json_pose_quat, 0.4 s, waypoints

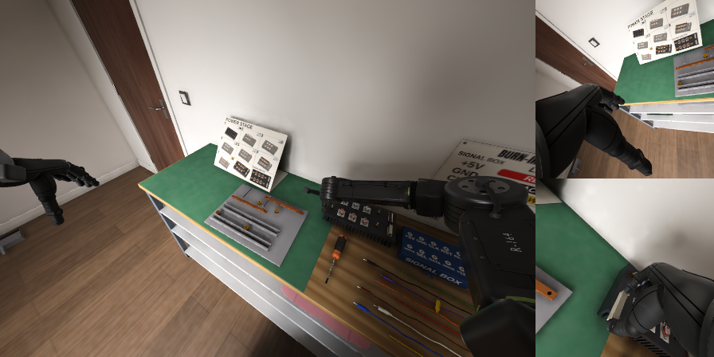R 584 -307 105, 1 0 -100, 77 -64 0, 28, tips 13 12 104, 13 68 105, 5 38 52, -9 35 47, -18 35 43. L 425 332 403, 0 0 -100, -100 0 0, 81, tips 13 10 103, 18 -89 104, 3 -90 105, -11 -90 102, -24 -88 86. Base. Camera 138 -10 663, 75 -10 -65, -13 -99 0
{"right": {"position": [0.584, -0.307, 0.105], "rotation": [0.000, -0.905, -0.425, -0.004], "gripper": 0.028, "thumb": [0.013, 0.012, 0.104], "index": [0.013, 0.068, 0.105], "middle": [0.005, 0.038, 0.052], "ring": [-0.009, 0.035, 0.047], "little": [-0.018, 0.035, 0.043]}, "left": {"position": [0.425, 0.332, 0.403], "rotation": [0.002, 0.707, -0.707, 0.000], "gripper": 0.081, "thumb": [0.013, 0.010, 0.103], "index": [0.018, -0.089, 0.104], "middle": [0.003, -0.090, 0.105], "ring": [-0.011, -0.090, 0.102], "little": [-0.024, -0.088, 0.086]}, "base": [0.000, 0.000, 0.000]}

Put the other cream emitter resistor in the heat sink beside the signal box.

{"right": {"position": [0.547, -0.485, 0.104], "rotation": [0.005, -0.900, -0.435, -0.005], "gripper": 0.013, "thumb": [0.014, 0.025, 0.102], "index": [0.014, 0.056, 0.104]}, "left": {"position": [0.425, 0.331, 0.404], "rotation": [0.001, 0.707, -0.707, -0.001]}}
